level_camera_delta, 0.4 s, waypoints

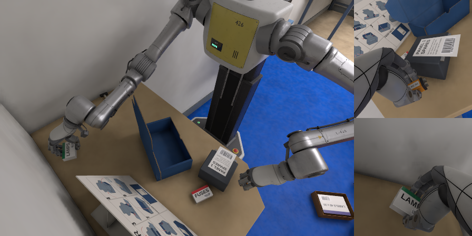R -418 749 435, 0 100 0, -94 0 -35, 45, tips 14 20 134, 25 81 135, 7 82 135, -12 81 131. L 306 746 316, -9 99 12, 98 7 16, 17, tips 16 -35 134, 25 -67 135, 6 -68 135, -11 -63 131. Base. Camera 814, 3 77 64, 100 -4 0

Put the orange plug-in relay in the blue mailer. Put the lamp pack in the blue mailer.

R501448500500500500485t500510499i500494499m500497500r500498500 L504449494500500500485t501491497i499506498m500503499r500499500 B500500500
